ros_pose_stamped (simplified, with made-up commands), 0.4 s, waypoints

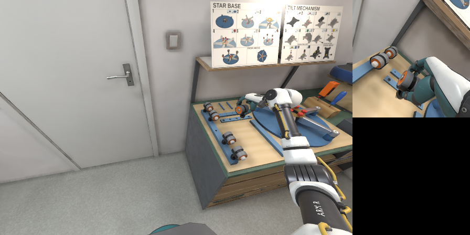R 604 -536 170, 25 4 -97, 96 15 25, 46, tips 15 16 124, 24 77 125, 4 77 125, -10 42 56, -22 42 51. Base. Head -13 35. Camera 138 -25 608, 72 -18 -67, -22 -98 2
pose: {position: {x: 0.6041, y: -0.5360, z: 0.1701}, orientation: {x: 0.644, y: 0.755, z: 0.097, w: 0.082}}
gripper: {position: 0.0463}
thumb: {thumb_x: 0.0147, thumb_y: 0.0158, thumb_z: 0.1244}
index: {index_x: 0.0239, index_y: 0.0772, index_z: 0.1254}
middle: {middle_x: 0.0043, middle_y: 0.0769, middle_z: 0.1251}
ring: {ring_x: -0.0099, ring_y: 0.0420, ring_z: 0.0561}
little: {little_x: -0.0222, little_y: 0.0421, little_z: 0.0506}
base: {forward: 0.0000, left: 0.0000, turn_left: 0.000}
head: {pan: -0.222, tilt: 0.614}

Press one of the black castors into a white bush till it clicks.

pose: {position: {x: 0.6082, y: -0.5541, z: 0.1738}, orientation: {x: 0.544, y: 0.829, z: 0.110, w: 0.071}}
gripper: {position: 0.0318}
thumb: {thumb_x: 0.0216, thumb_y: 0.0735, thumb_z: 0.0962}
index: {index_x: 0.0199, index_y: 0.0442, index_z: 0.1144}
middle: {middle_x: 0.0048, middle_y: 0.0452, middle_z: 0.1120}
ring: {ring_x: -0.0099, ring_y: 0.0430, ring_z: 0.0561}
little: {little_x: -0.0215, little_y: 0.0413, little_z: 0.0509}
